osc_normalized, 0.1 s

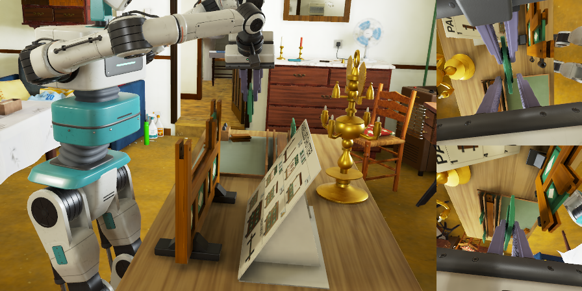R 520 68 302, -12 53 -84, -96 -29 -4, 17. L 504 121 313, 6 -6 -100, -96 -29 -4, 36. Base. Camera 914 -1184 546, -35 89 -29, 93 37 3

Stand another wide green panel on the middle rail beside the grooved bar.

[-0.007, -0.047, 0.012, 0.000, 0.000, 0.000, 0.99, -0.015, 0.016, 0.059, 0.000, 0.000, 0.000, 0.44, 0.000, 0.000, 0.000]
